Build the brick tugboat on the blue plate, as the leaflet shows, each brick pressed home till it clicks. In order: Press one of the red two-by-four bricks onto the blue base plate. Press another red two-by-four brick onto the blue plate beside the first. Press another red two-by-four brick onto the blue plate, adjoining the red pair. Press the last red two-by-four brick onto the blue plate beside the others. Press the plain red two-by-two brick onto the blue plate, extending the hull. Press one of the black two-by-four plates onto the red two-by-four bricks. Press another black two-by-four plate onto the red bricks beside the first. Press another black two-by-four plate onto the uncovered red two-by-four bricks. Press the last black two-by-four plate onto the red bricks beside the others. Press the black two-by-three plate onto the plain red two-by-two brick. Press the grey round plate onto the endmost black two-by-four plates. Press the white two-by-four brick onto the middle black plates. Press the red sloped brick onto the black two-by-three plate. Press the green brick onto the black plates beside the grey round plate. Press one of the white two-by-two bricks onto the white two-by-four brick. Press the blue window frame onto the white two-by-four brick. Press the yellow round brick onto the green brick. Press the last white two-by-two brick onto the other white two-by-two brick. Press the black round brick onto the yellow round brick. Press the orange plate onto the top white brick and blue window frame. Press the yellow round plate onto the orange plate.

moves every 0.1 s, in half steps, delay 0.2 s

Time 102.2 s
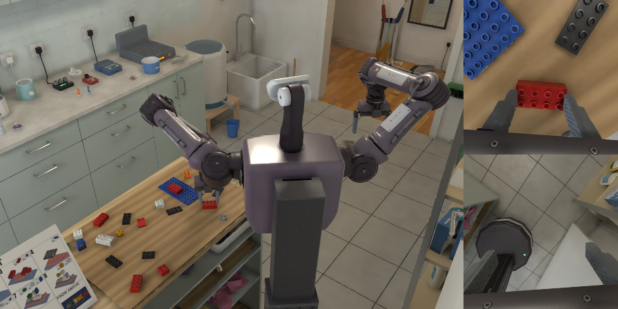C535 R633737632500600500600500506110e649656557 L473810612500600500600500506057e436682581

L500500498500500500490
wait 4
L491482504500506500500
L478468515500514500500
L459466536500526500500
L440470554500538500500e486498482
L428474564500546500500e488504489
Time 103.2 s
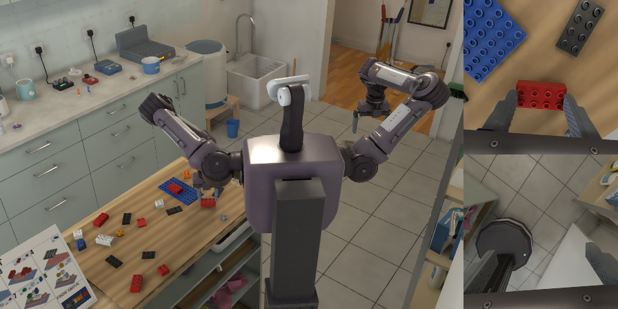C535 R633737632500600500600500506110e649656557 L471807613500600500600500501057e435680579

L421478568500550500500e505494503
L423482567502548500500e515494516
L431488560502546500500e508510518
L443496551502540500500e508518520
L454502541502530500500e513516524
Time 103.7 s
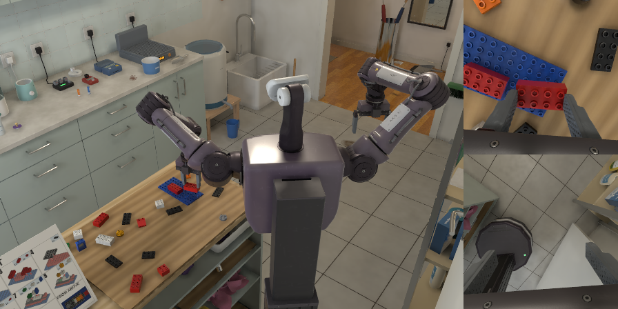C535 R633737632500600500600500506110e649656558 L453800629501600500593499464057e435679577

L465504529500522500500
L478504517500516500500
L488502509
L493500503502504502500
L498500500
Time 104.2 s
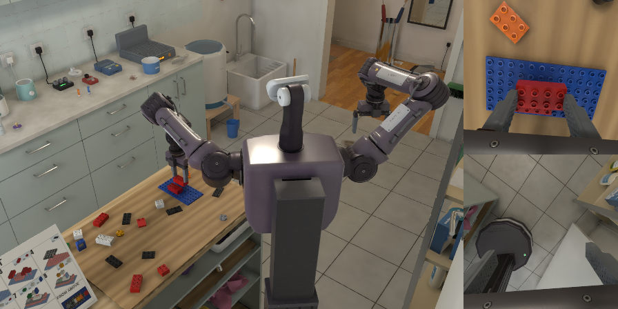C535 R633737632500600500600500506110e649656557 L440801642501600500577499437057e437682582

hold
hold
hold
L502514502
L503528507
L503528505
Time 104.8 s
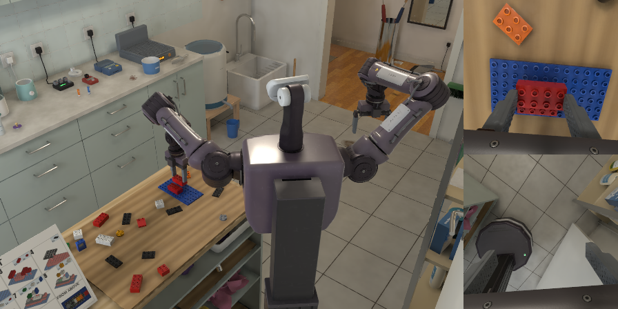C535 R633737632500600500600500506110e649656557 L439801642500600500576500435057e437682582

L500520500
L498512498
hold
L497500495
hold
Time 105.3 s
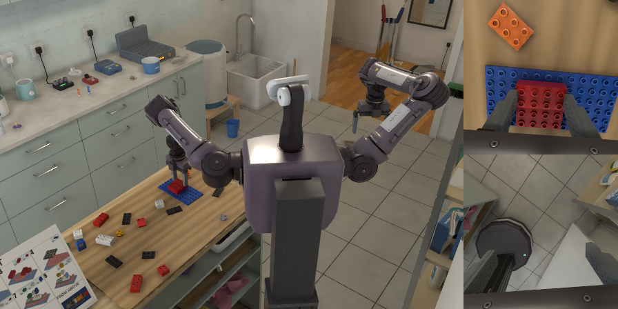C535 R633737632500600500600500506110e649656557 L439807644500600500576500435057e438686586

L497500495
L499500494
L501500494
L503500495
L504500499
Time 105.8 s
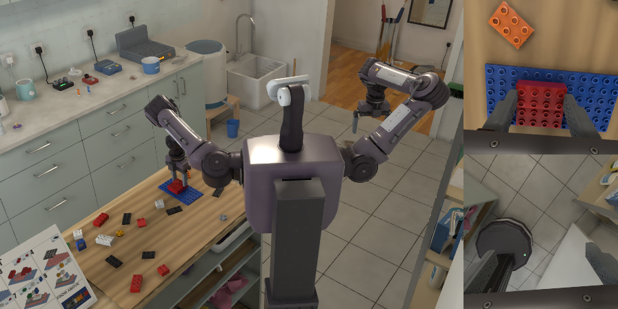C535 R633737632500600500600500506110e649656557 L439807643500600500576500435057e438686585

hold
L502500500
L500500502
hold
L498502498
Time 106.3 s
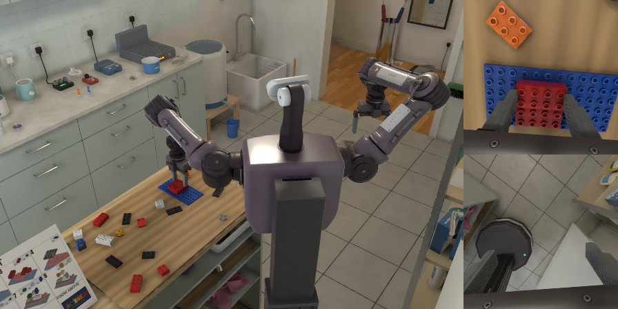C535 R633737632500600500600500506110e649656557 L439807643500600500576500435057e438686585

L498508498
L499516496
L499524496
L499532496
L499528496
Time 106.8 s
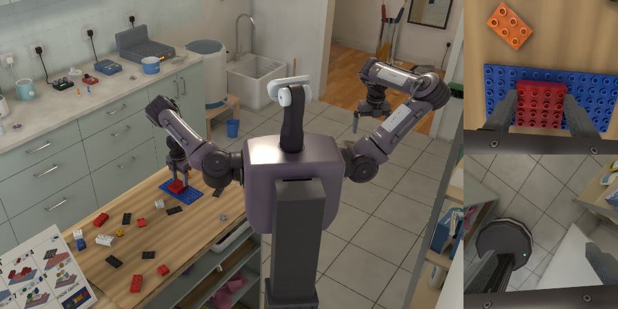C535 R633737631500600500600500506110e649656557 L439808643500600501576501435057e438686586

hold
hold
L499512496498500498510
L500500498498500498511
L500498498
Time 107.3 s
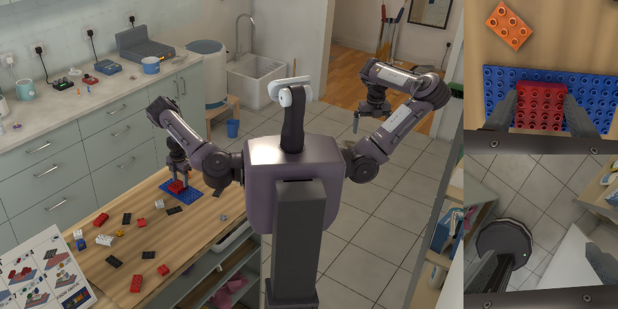C535 R634737631500600500600500506110e649656558 L439809643500600501576501435057e439687587

hold
hold
L499494494
L495476493500498500500
L486460489500492500504
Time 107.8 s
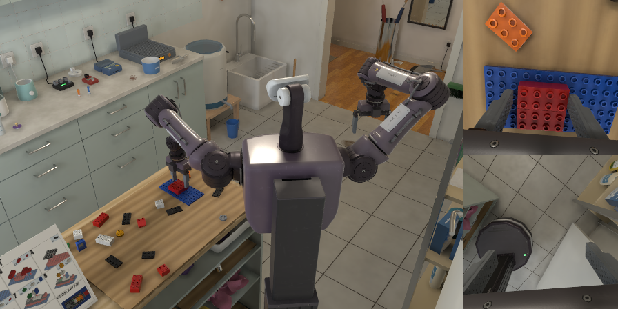C535 R633737632500600500600500506110e649656557 L439809644501600500576499435068e439687586

L462468471500472500500
L435484450500454500500
L418496438500444500500
L410500434500438500500e450518439
L408500434500436502500e453524438
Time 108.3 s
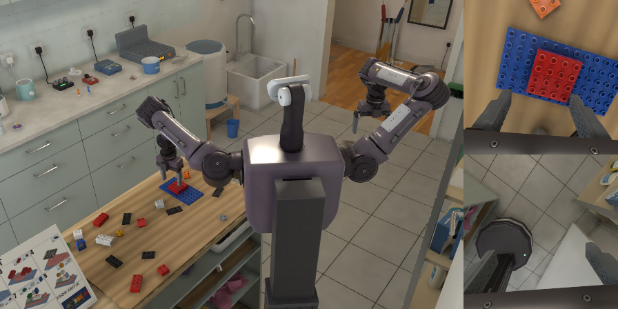C535 R633737632500600500600500506110e649656557 L431802638501600500588499452072e433683578

L410498434500436502500
L413498433500436500500
L413498433500436500500
L411498432498436502500
L411498432498436502500
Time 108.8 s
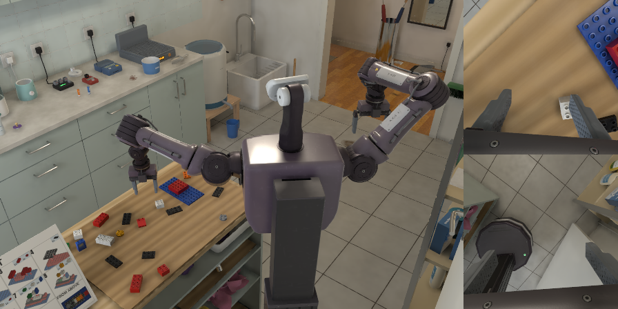C535 R633737632500600500600500506110e649656557 L406802620501600501599499511072e420689558

L413500433500438500500
L415500433500438500500
L417498434498440502500
L424496439498444502500
L436498448500452502500
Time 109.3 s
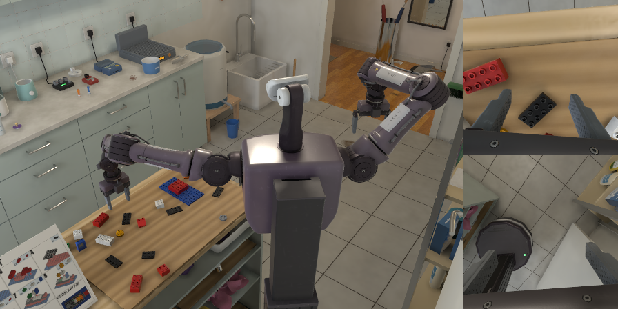C535 R633736632500600500600500506110e649656558 L379803600501600500571499571072e414697544

L450498458500462502500
L467496472500476502500
L482496481500486502500
L494498490500492500500
hold
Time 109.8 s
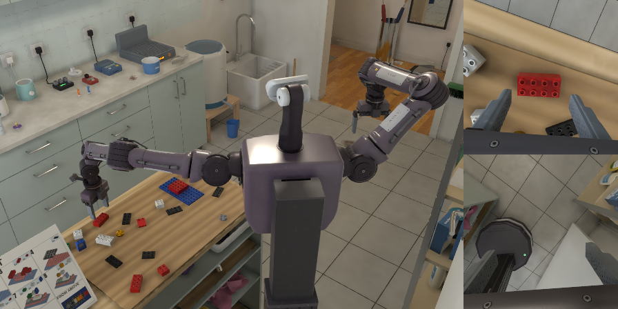C535 R633736632500600500600500506110e649656558 L364803589501600500541500591072e413701542

L503496497
hold
hold
hold
hold
L505496497
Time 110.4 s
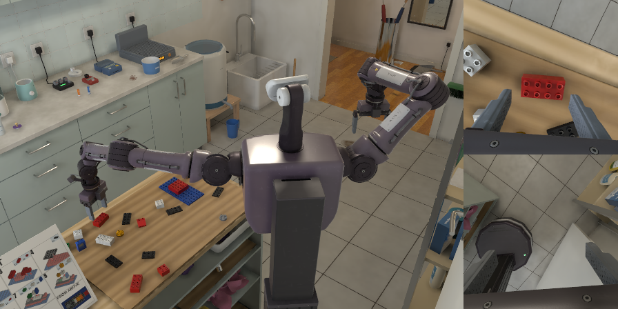C535 R633737632500600500600500506110e649656558 L363803588501600500538500592072e413702542

L507496497
L507496497
hold
hold
L503518497
L502536498502500502500
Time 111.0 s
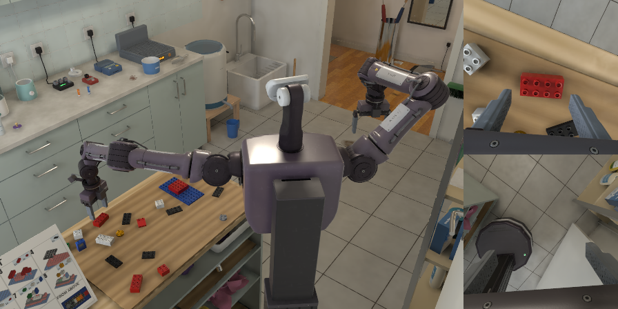C535 R633737632500600500600500506110e649656558 L364803589501600500538500592072e413702541

L502532498
L504518499500502500460
L502506498500502500460
L502500498500500500460
hold
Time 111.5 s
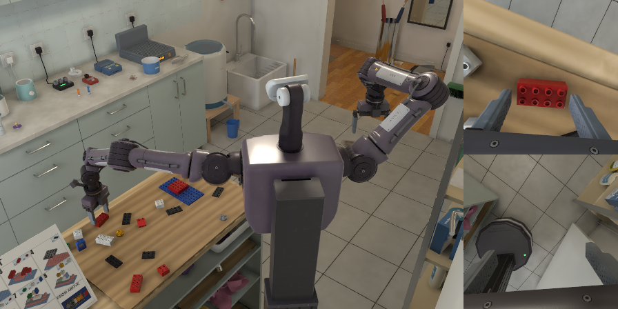C535 R633737632500600500600500506110e649656558 L364809589500600500539500592072e414703544

hold
L503498497502500500460
L503498497502500500490
L503498497500500502490
L503498497500500502490
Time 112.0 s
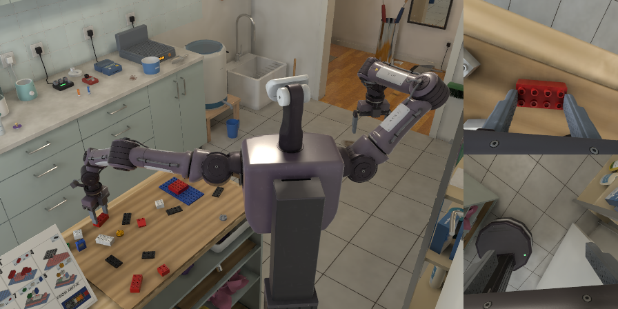C535 R633737632500600500600500506110e649656558 L364810589500600500539500592057e414703544

L503498497500500500500
hold
hold
hold
L513482507
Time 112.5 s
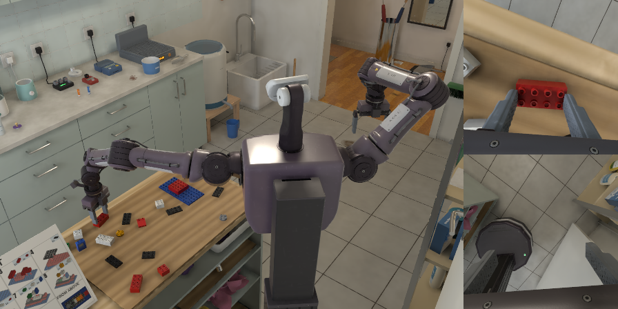C535 R633737632500600500600500506110e649656558 L364810589500600500539500592057e414703544

L528470521500504500500
L548472540500506500500
L568480554500508500500
L579482567500510500500
L584486573500512500500
